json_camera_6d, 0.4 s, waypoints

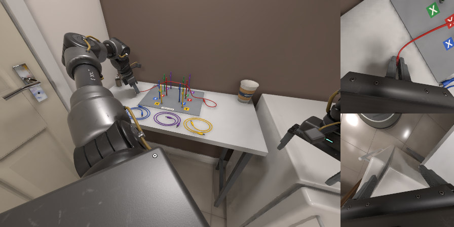R 376 135 379, 0 78 63, -48 -56 68, 110. L -211 -145 865, 27 65 71, 46 56 -68, 8. Camera 1252, 0 -77 -63
{"right": {"position": [0.376, 0.135, 0.379], "rotation": [-0.879, 0.301, -0.369, -0.476, -0.555, 0.682], "gripper": 0.110}, "left": {"position": [-0.211, -0.145, 0.865], "rotation": [0.843, -0.517, 0.147, 0.464, 0.562, -0.684], "gripper": 0.008}}

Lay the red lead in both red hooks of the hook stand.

{"right": {"position": [0.377, 0.135, 0.379], "rotation": [-0.880, 0.301, -0.369, -0.476, -0.556, 0.682], "gripper": 0.110}, "left": {"position": [-0.211, -0.145, 0.865], "rotation": [0.843, -0.517, 0.148, 0.465, 0.563, -0.684], "gripper": 0.026}}
